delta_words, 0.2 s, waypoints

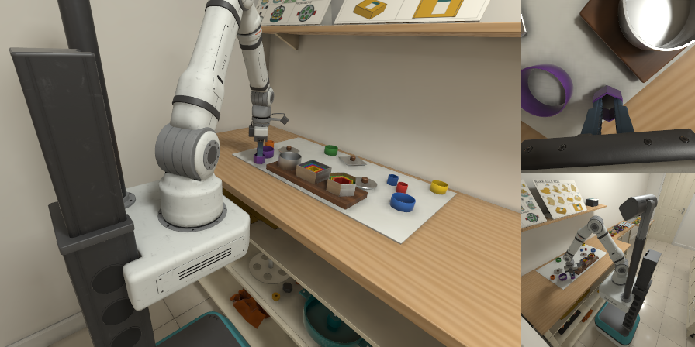R 14 392 986, 0 100 0, 2 0 -100, 16. Base. Camera 433, 2 43 90, 100 -4 0

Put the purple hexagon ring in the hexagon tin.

R right 10 up 33 near 9 ccw 1 open 3
